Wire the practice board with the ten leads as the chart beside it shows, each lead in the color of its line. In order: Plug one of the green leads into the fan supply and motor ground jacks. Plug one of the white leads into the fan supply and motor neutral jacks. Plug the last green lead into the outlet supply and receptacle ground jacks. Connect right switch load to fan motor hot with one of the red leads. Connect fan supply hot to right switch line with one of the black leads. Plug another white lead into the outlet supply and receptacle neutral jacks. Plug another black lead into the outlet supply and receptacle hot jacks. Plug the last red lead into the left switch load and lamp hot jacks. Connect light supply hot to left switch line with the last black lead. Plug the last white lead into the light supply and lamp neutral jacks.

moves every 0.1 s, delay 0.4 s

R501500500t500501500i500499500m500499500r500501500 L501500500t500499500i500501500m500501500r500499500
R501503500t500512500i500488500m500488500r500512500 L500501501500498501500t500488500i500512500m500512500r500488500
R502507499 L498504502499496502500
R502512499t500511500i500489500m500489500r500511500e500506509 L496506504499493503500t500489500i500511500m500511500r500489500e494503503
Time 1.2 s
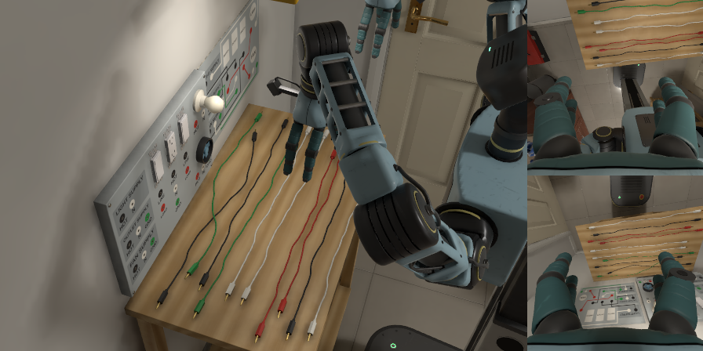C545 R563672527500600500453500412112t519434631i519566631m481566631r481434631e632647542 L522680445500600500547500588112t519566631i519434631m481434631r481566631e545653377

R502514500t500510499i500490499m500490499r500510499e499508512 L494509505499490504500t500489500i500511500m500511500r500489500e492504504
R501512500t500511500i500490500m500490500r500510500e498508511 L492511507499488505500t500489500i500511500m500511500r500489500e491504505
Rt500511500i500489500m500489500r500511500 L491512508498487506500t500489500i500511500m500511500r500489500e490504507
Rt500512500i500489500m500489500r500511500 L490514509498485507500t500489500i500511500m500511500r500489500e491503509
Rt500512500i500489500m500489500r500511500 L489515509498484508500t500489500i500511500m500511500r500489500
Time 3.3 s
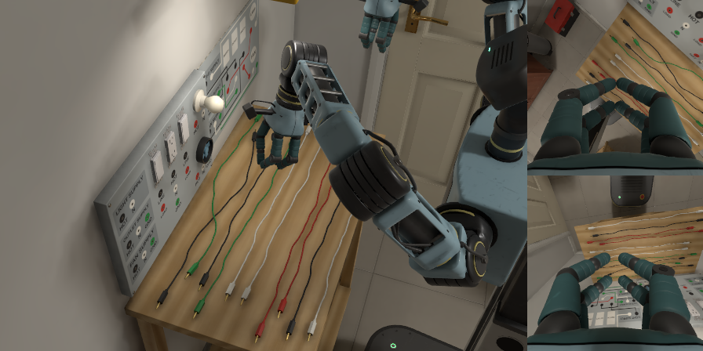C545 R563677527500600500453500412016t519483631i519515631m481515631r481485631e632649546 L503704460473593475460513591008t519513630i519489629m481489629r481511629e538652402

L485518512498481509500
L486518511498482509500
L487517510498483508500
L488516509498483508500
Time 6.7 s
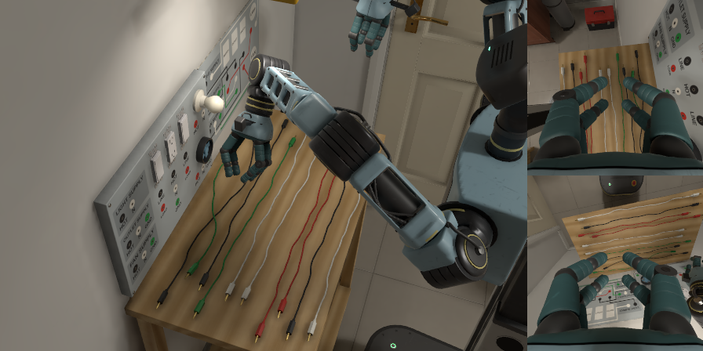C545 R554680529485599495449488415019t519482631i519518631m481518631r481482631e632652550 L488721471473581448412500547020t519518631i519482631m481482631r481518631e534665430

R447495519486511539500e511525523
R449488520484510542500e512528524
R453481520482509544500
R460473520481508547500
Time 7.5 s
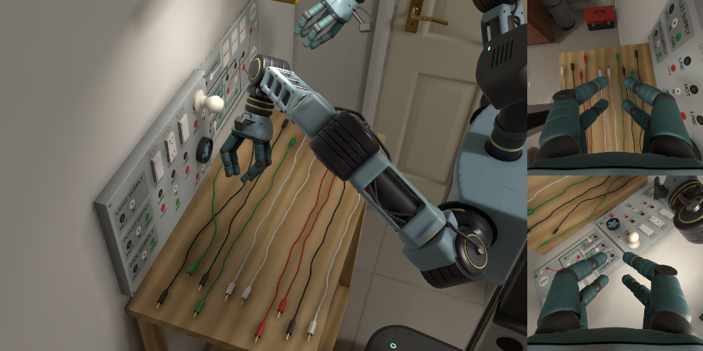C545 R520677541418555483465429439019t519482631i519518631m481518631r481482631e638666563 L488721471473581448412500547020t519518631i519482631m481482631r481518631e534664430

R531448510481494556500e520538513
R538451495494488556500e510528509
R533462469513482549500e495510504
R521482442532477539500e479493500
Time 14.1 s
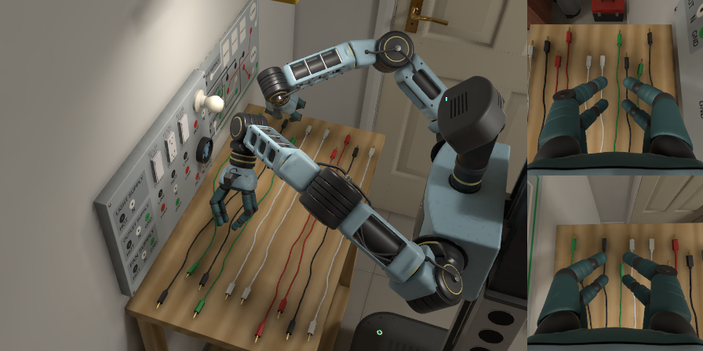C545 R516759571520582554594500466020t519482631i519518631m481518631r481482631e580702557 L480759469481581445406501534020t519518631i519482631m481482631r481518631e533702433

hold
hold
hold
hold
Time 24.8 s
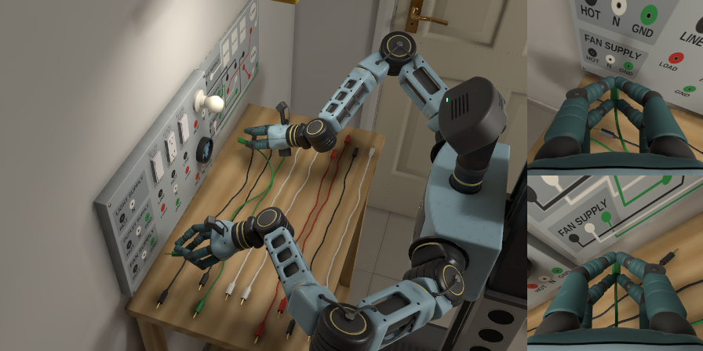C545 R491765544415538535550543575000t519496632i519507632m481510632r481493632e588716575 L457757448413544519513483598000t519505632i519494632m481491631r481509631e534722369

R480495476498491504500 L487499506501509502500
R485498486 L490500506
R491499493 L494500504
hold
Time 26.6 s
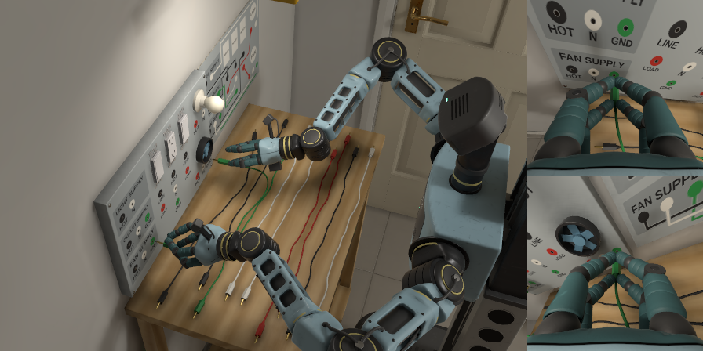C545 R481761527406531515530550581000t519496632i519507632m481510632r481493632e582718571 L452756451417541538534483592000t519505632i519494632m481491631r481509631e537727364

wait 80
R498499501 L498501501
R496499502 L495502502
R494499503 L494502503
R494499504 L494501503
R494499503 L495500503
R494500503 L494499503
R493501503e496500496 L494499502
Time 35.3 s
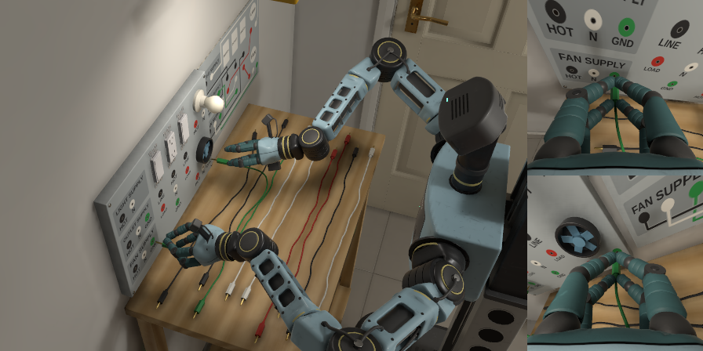C545 R480761527406532515530550581000t519496632i519507632m481510632r481493632e582718571 L451757451417541538534483592000t519505632i519494632m481491631r481509631e536727365

R491503504e495501496 L493500502
R491503504e495502496 L493500502
R490503504e495503497 L492501503
R489503505e495503497 L491502504
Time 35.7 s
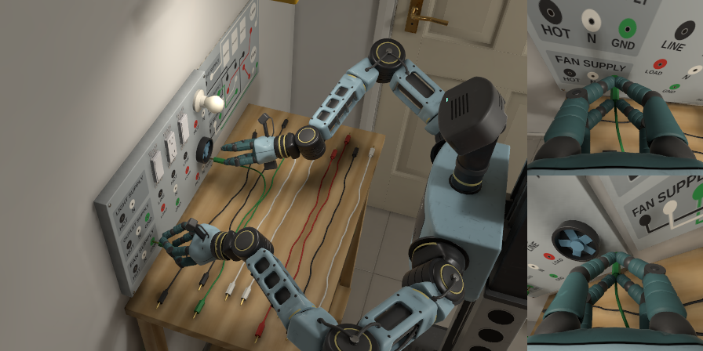C545 R478761528406532515530550581000t519496632i519507632m481510632r481493632e581718570 L448757452417541538534483592000t519505632i519494632m481491631r481509631e535727366

R490503505 L491502503
hold
L496500502
hold
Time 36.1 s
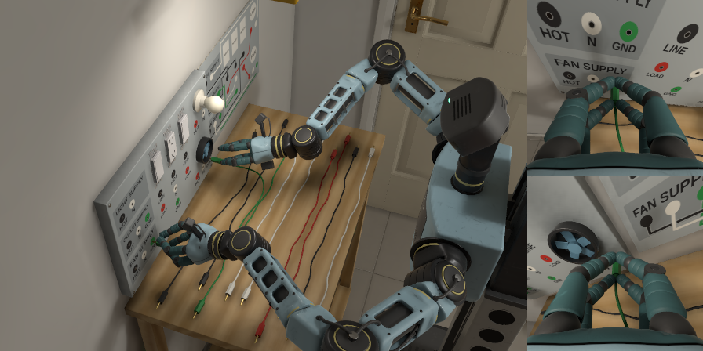C545 R475762529406532515530550581000t519496632i519507632m481510632r481493632e580719569 L446757452417541538534482592000t519505632i519494632m481491631r481509631e534726368

hold
hold
hold
hold
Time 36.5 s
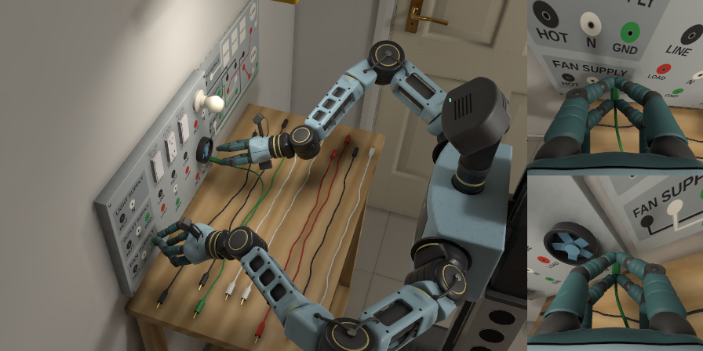C545 R475762529406532514530550581000t519496632i519507632m481510632r481493632e579719569 L446757452417541538534482592000t519505632i519494632m481491631r481509631e533726369

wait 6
R491502505 L492501503
R487503507 L488502504
R484504508 L485503505
R482505509 L483504506
R480506509 L481506506
R479506509 L482508507
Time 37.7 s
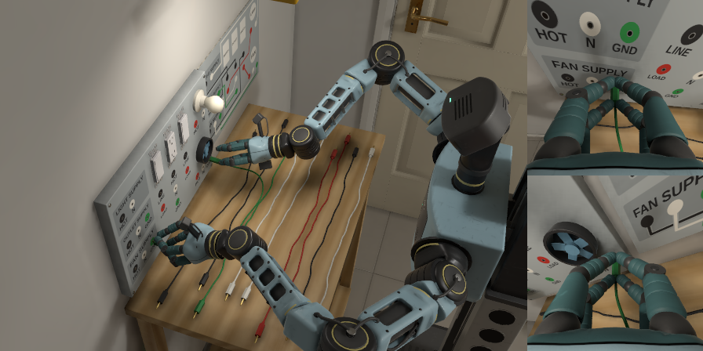C545 R475762529406532514529550581000t519496632i519507632m481509632r481493632e579719569 L446757453417541538534483592000t519505632i519494632m481491630r481508631e533726369

R479506509 L483508506
hold
Lr500493498
hold
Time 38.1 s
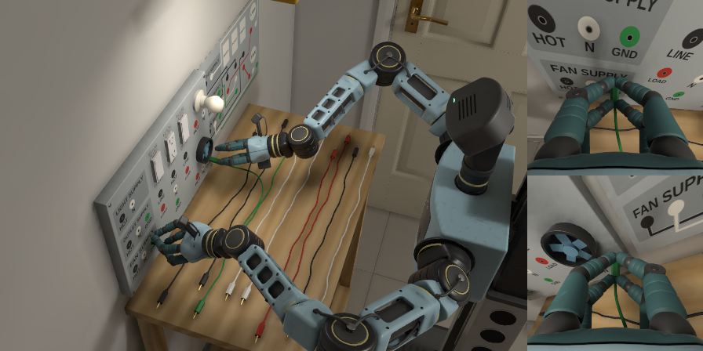C545 R474762530406532514529550582000t519496632i519507632m481509631r481492632e578720568 L444757453417541538534483592000t519505632i519494632m481491630r481508630e531726371

hold
hold
hold
hold
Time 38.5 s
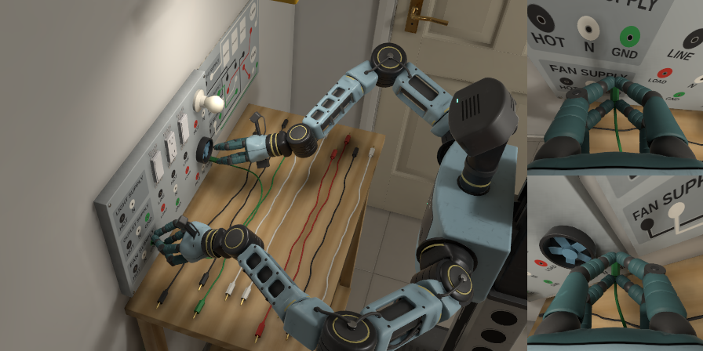C545 R474762530406532514529550582000t519496632i519507632m481508630r481492631e578720568 L444757453418542538534483592000t519505632i519494632m481491629r481508630e531725372

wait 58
R488505504 L489505503
R493502502 L494502501
R497500501 L499500500
R501499500t500506497m500491498r500510497 L502499499e507499492
R502498499t500502498i500494497m500495499r500506498 L503499499t500498498i500506497m500504500r500497499
R503499499t500494499i500502499m500502500r500498499 L504499499t500505499i500497498m500498500r500503500
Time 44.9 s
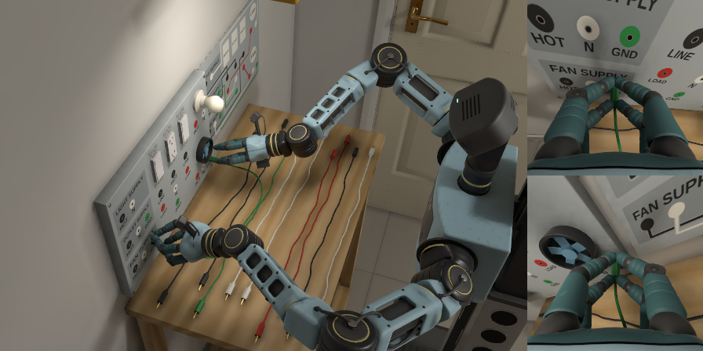C545 R474762530406533514529550581000t519496632i519507632m481509631r481492631e578720568 L444757453418542538534483592000t519505632i519494632m481491629r481508630e531725371

R504499499t500489499i500508499m500507500r500493499e501497499 L506499498t500510500i500491499m500494501r500507501
R508499499t500490499i500509499m500507499r500492499 L509499497i500490499m500493500r500507500
R519497501t500493500m500507500r500492500 L519498494m500493501r500506500
R530496506500502500500m500503500r500496500 L530497491500499501500t500503500i500496500m500497500r500503500
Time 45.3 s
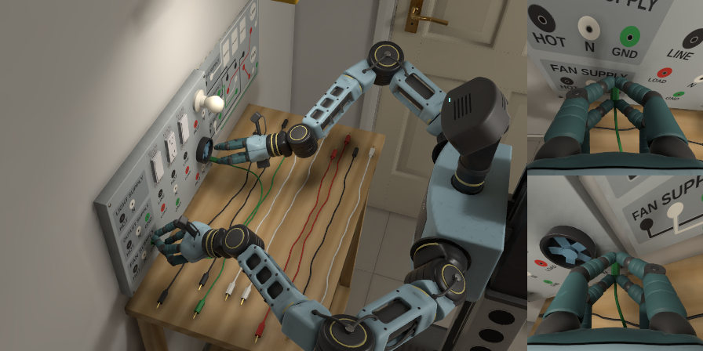C545 R474762530406532515530550581000t519494632i519508632m481510632r481492632e579719570 L445757453417542538534483592000t519507631i519494632m481491631r481509631e533725369

R536496514500507497500r500499500 L535499491499493500500
R537498522500514494500 L536502493499486499500
R534501527500519492500e510487502 L532506495498481498500
R531502530501522490500t500498500i500502500m500502500r500498500 L528508496498478497500t500502500i500498500m500498500r500502500
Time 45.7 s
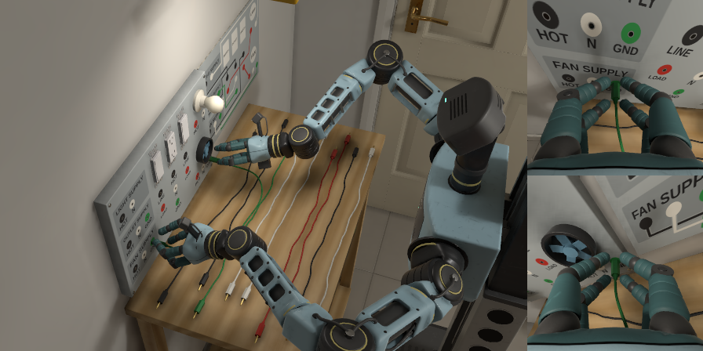C545 R477762530406532515530550581015t519485631i519515631m481516631r481484631e582718571 L447757452417541538534483592014t519515632i519485631m481484631r481516631e536727366

R529503532501523490500 L525508497498476497500
R529503532501524489500 L524508498497476497500e481483530
R528504533501525489500 L523509499497475497500e480480534
R528504532501525489500 L522509500497476497500
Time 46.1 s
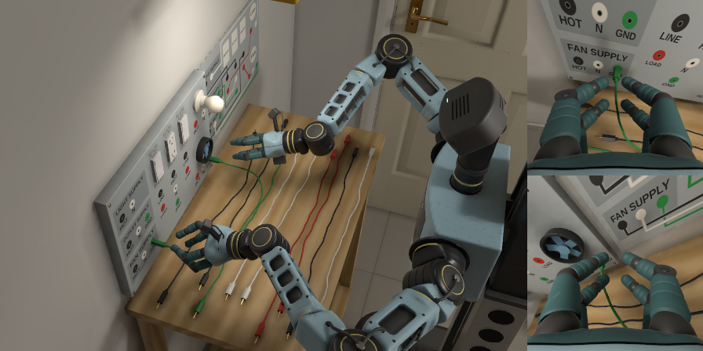C545 R489762537412538530546548575017t519484631i519517631m481517631r481484631e586715573 L459758449413543524518484597017t519516631i519484631m481484631r481516631e536727365

R528505532501525489500 L520509500497475497500
R528505531501524490500 L519509500497476497500
R528506530501524490500 L518509500497476496500
R528506529500524490500 L518510500498476496500
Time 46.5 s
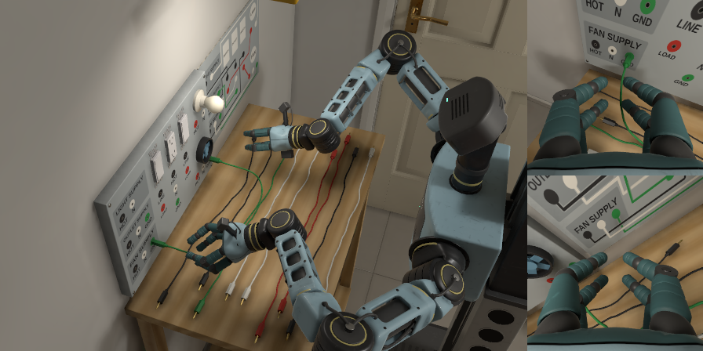C545 R497763546425545548565542563020t519482631i519518631m481518631r481482631e587713572 L465761448411546503496485599020t519518631i519482631m481482631r481518631e531722374

R528506529500525489500e495498495 L517510500498476496500
R528507528500525489500 L516510500498476496500
R528507527501525489500 L515509501498477496500e490496539
R529508526501524490500 L515510501498477496500e493492539
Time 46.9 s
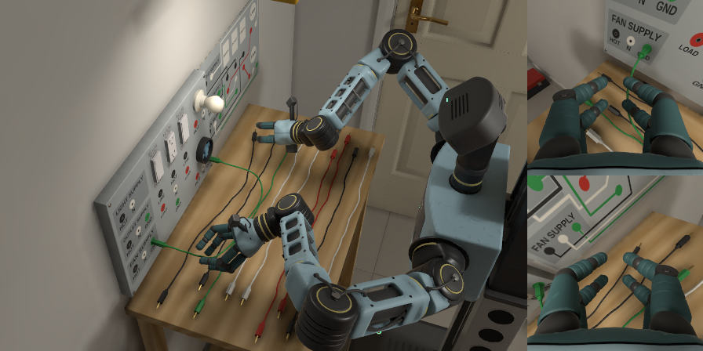C545 R505765556444552565583534545020t519482631i519518631m481518631r481482631e587712572 L471764447415549480471489595020t519518631i519482631m481482631r481518631e525718386

R529508525501524490500 L514509500498477496500e496490539
R529508524501524490500 L514509500499477496500e498490537
R529509523501524490500 L513509500499477496500e499492536
R528510522501524490500 L512510500499477496500e500494534
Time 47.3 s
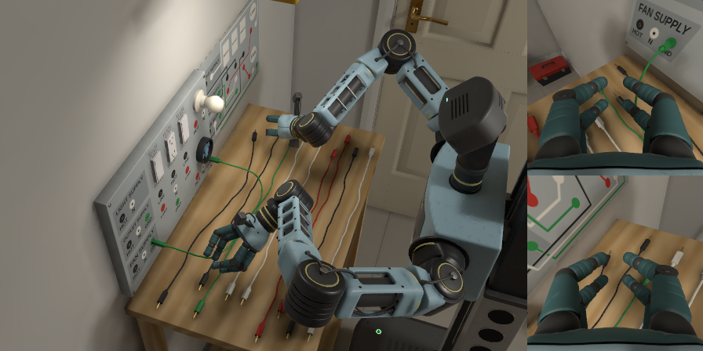C545 R514767565469557576595524521020t519482631i519518631m481518631r481482631e586712571 L475767446425552458447492585020t519518631i519482631m481482631r481518631e522717397

R527511520500524490500 L511510500499477497500e501496533
R526512518500524490500 L509511500500478497500e501498532
R523515516501521491500 L506513500500480497500e502499529
R519516514501518492500 L504515501501483497500e502500526
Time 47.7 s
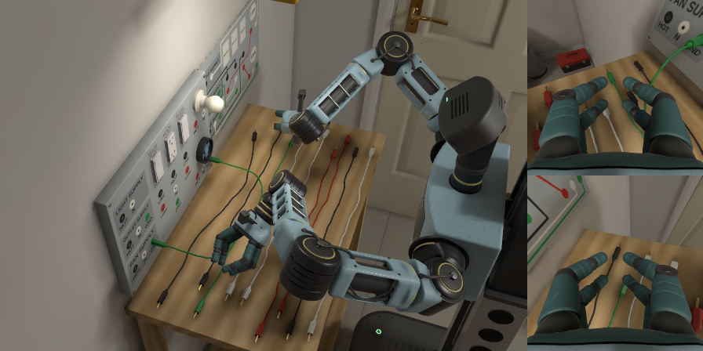C545 R524770573495558581599513497020t519482631i519518631m481518631r481482631e585714571 L480770446440554441428496569020t519518631i519482631m481482631r481518631e521714408

R513513509501512495500 L502512500501488498500
hold
R504502501500503499500
hold
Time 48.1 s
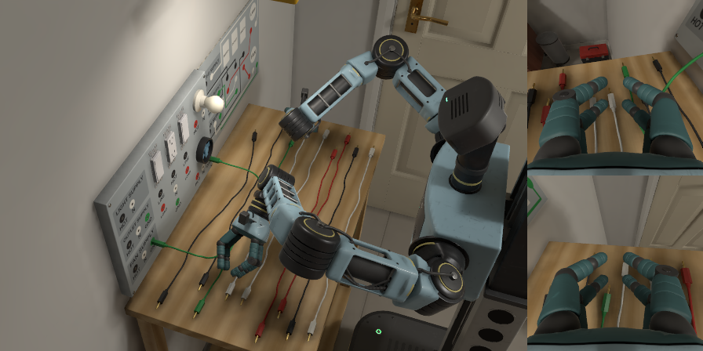C545 R532774579521557579596503473020t519482631i519518631m481518631r481482631e582718571 L482774446457555428414499551020t519518631i519482631m481482631r481518631e522714418

hold
hold
hold
hold
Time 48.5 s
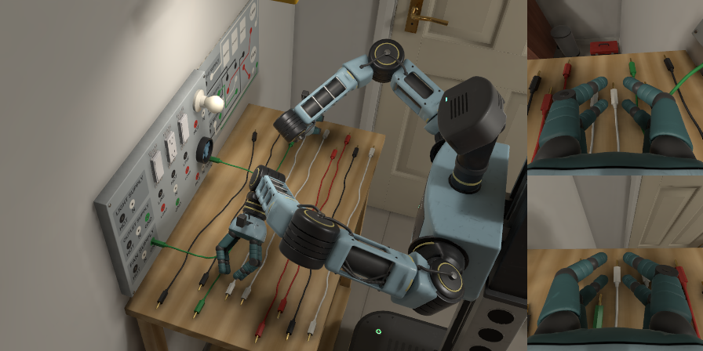C545 R534777581529556578594500465020t519482631i519518631m481518631r481482631e582719571 L483777446464556425410500544020t519518631i519482631m481482631r481518631e522714420

hold
R500500498
hold
hold
R501499499
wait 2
R501502498504500499500 L501502500496501502500
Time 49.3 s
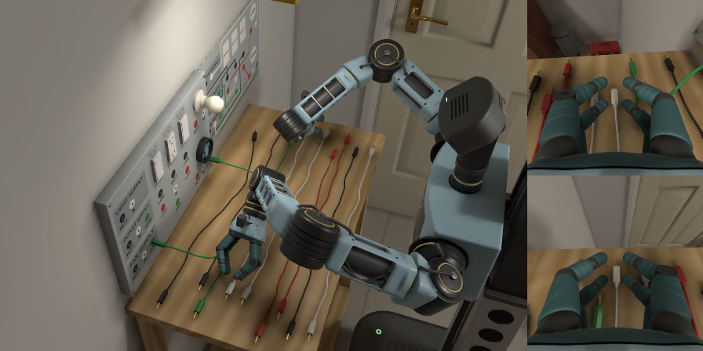C545 R534777580529556577594500465020t519482631i519518631m481518631r481482631e581719571 L483777446464556426410500544020t519518631i519482631m481482631r481518631e522714420

R502504497508500497500t500503500i500496500m500496500r500504500 L501505500492502504500t500499500i500501500r500499500
R502508496511501496500t500504499i500495499m500494499r500505499e483503485 L501508501489503505500t500495498i500506498m500505498r500494498
R502511496511501496500t500503500i500497500m500497500r500503500e482503483 L501510501489503506500t500497500i500502500m500503500r500497500
R502512496510501497500t500503499i500496499m500495499r500504499e483504484 L501513501491503505500t500496499i500505499m500505499r500495499
R502513496508500497500t500499500i500501500m500499500r500499500 L501514500493502504500t500501501i500499501m500500501r500501501
R502512497t500499500i500500501m500501500r500500501 L501513499
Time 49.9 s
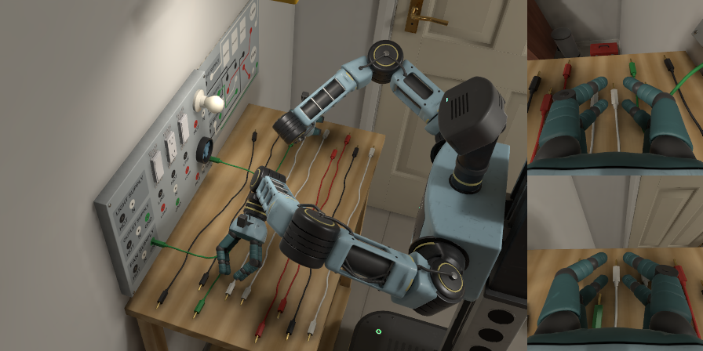C545 R534777580530552580594500465017t519484631i519517631m481517631r481483631e579720569 L483777446462552423410500545019t519518631i519483631m481482631r481518631e522715423

R502510498t500499501i500501501r500499501 L501511499
R500507500m500501500 L501507499r500501500
R498504501t500504500i500495500m500496500r500505500 L501505500t500494500i500505500m500505500r500495500
R499503500t500506500r500506500
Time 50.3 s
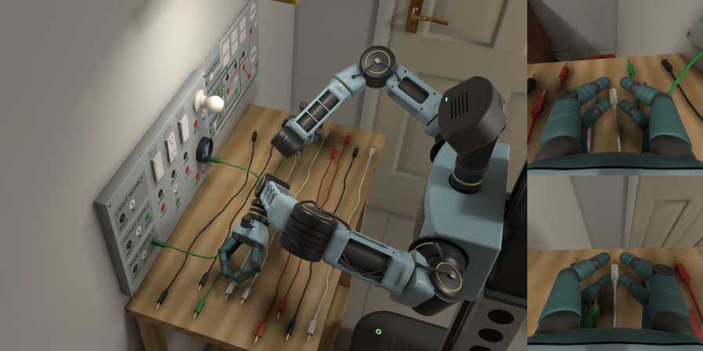C545 R535781579533542585593500464013t519485631i519514630m481513631r481485631e575721565 L483782446457541420412500547014t519515631i519486631m481485631r481515631e522718427

Ri500495500m500496500r500506500 L501502500t500494500i500505500
R502502499t500505500i500495500m500495500r500506500 L501502499t500494500i500505500m500505500r500495500
Rt500505500i500495500m500495500r500507499 Lt500494500i500505500m500505500r500495500
Rt500505500i500495500m500499500r500503499 Li500505500m500505500r500495500
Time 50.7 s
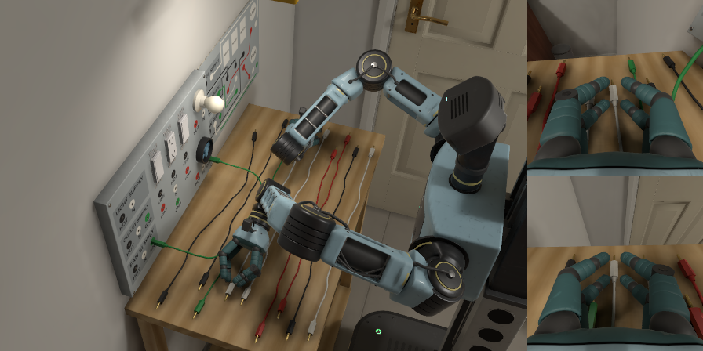C545 R534783579533541585593500464010t519487631i519513631m481513631r481487631e574722565 L483784446457541420412500547011t519513631i519486631m481486631r481514631e521719428

Rt500502499i500497498m500497498r500507497 Lt500498499i500502499m500503499r500497499
Rt500503498i500495497m500494497r500510496 Lt500494497i500508496m500509496r500490496
R501502500t500501498i500496497m500495498r500509496 L500501499m500509496
Rt500504498i500494498m500494498r500511496 Li500508497
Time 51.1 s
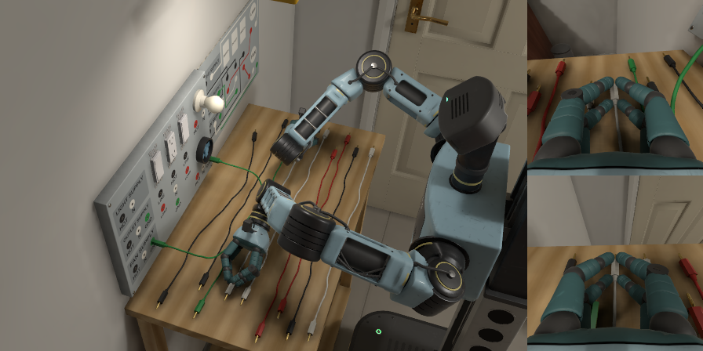C545 R534783579532541585593501464000t519493631i519508631m481509632r481489633e574722564 L483784446457541420412500547000t519506632i519492631m481490632r481511632e521720428

R501501500t500504499
R501498500t500505499i500493498m500493498r500512496 L501498499
R501495499 L501494499
R501491499 L501490500
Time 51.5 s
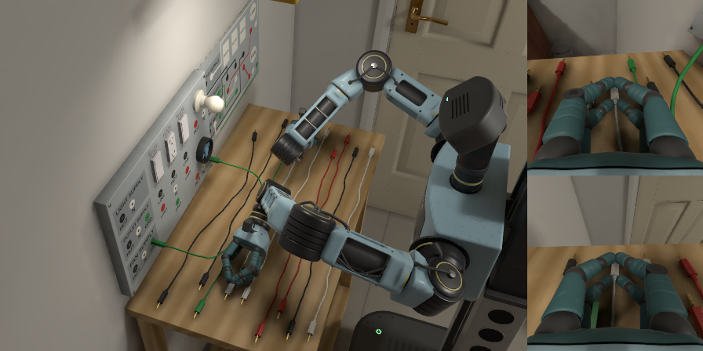C545 R534784579532541585593501464000t519494630i519507630m481509631r481489632e574722564 L483784446457541420412500547000t519505631i519493631m481491631r481510632e521720428

R501486498t500504498m500492497 L501486501
R501483497e501488495 L502483501
R501482496e500487493 L502482502
R500487497 L502486501
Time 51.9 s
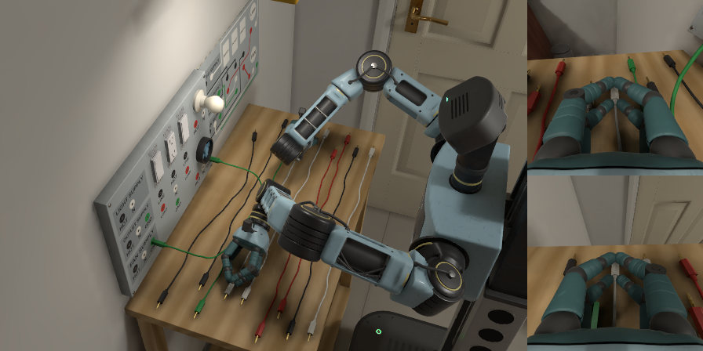C545 R534783579533541585593500464000t519494631i519507631m481509631r481491632e574722565 L483783446457541420412500547000t519505631i519493631m481491631r481509632e522719428

hold
R501496499
hold
hold
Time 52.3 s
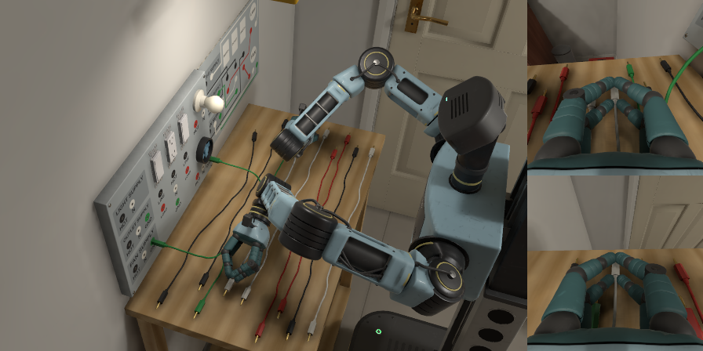C545 R534778578533541585593500464000t519494631i519506631m481509631r481491632e575718563 L483778447457541420412500547000t519505631i519493631m481491631r481509632e522716427

hold
R501487497499496500500 L502495498501503500500
R500475495498491499500 L503490497502507500500
R496464492496484498500 L500487495503512500500
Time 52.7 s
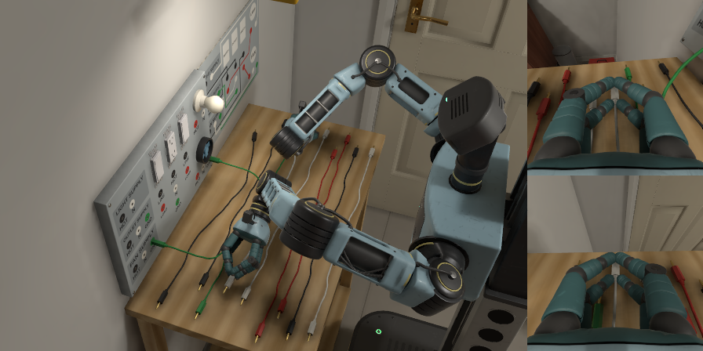C545 R534777578533541585593500464000t519494631i519506631m481509631r481491632e575717563 L483777447457541420412500547000t519505631i519493631m481491631r481509632e523716427

R490459490495480496500 L495487493504516500500
R484458488494478493500 L490489492505519500500
R479460485495477491500 L486491491505521500500
R476464481496477488500 L483492491505521500500
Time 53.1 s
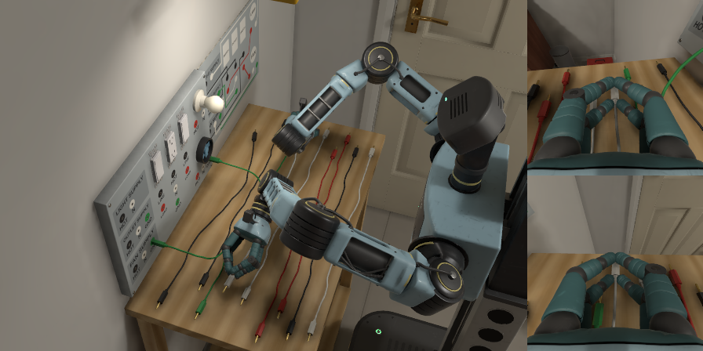C545 R534772577527543587596498471000t519494631i519506631m481509631r481491632e578713564 L483775447452542423415500552000t519505631i519493631m481491631r481509632e523713424

R474468477498478486500 L483492491504521500500
R473472473500479485500 L483491492504521500500
R473476471501479484500 L483491492503521500500
R473481468503480483500 L483491492503521500500e505503457
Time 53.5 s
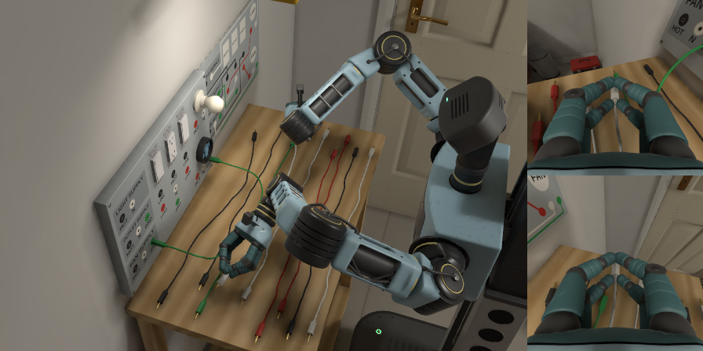C545 R527759573509547588599489495000t519494631i519506631m481509631r481491632e582706563 L479772445438546437428496569000t519505631i519493631m481491631r481509632e525708414

R474485466504480483500 L484490493503521501500e504510453
R475489463506481483500 L485491493503520501500e503517451
R475491462507481483500 L486490494503519501500e505520452
R476494461508481483500 L487490494503519501500e507522454
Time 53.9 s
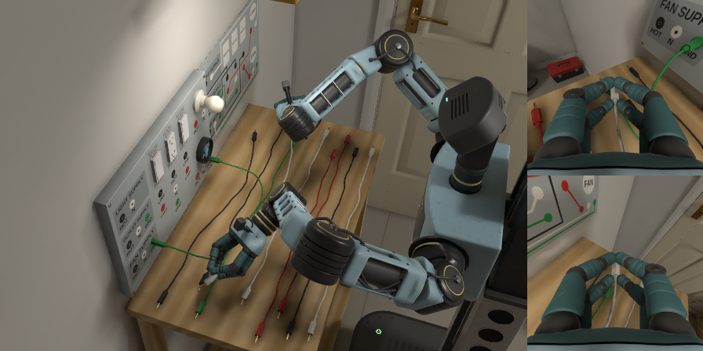C545 R518751565498546589594472517000t519494631i519506631m481509631r481491632e580703557 L473770443425548454445494583000t519505631i519493631m481491631r481509632e527706402

R477497460509481484500 L487490495502519502500e509524455
R477500459510481484500 L488489495502519502500e511525457
R478502459511481485500 L488490495502518502500e511528461
R479504460511481486500 L489489496502518502500e513528463
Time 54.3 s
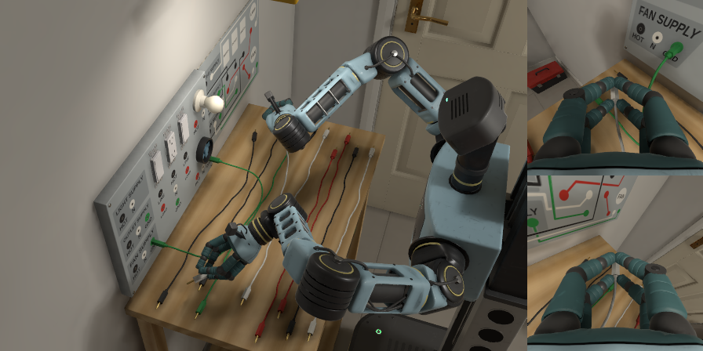C545 R509748552487541590580451534000t519494631i519506631m481509631r481491632e574702548 L467767441417549475466491593000t519505631i519493631m481491631r481509632e528711387

R480506460512481486500 L489490496502517503500e514525467
R480508461512481487500 L490489497502517503500e515524470
R480510461513481487500 L490489497502517503500e516522473
R481512462513480488500 L490489498502517503500e516521476
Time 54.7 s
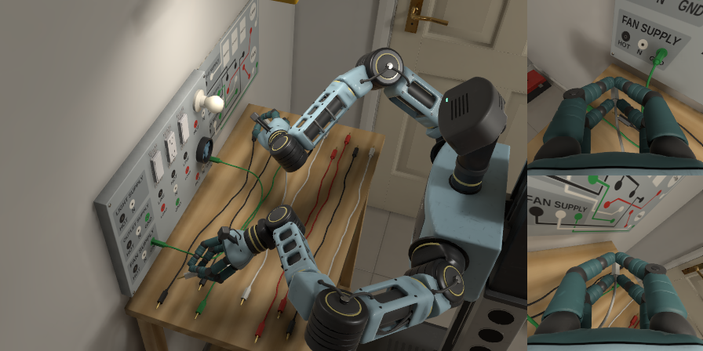C545 R501749539475533591563434542000t519494631i519506631m481509631r481491632e570704537 L463764440413548492485488598000t519505631i519493631m481491631r481509632e532719374

R481513462513480488500 L490490498502517503500
R481514464513480489500 L490490498502516503500
R481516466513479489500e492513481 L490490499502516502500
R481517468513479490500e491516488 L490491500502516502500
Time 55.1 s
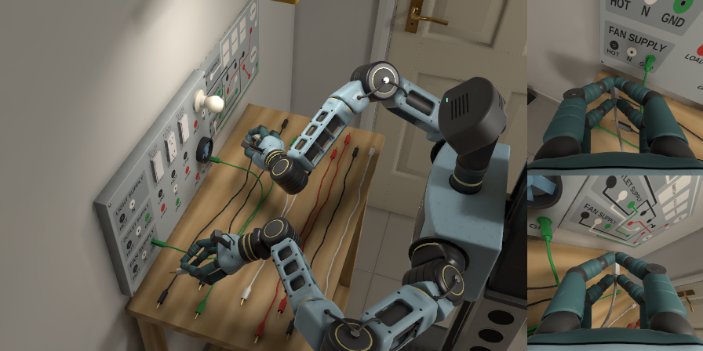C545 R495751528463526589546422543000t519494631i519506631m481509631r481491632e566706528 L460761439412546507501486599000t519505631i519493631m481491631r481509632e537726365

R480519471512479490500e490520495 L489492501502516502500
R476521476511481492500e487528500 L487493502502516503500
R472523482509484493500e486533503 L485493503502514503500e503509496
R471521493e486536504 L485495504502511502500
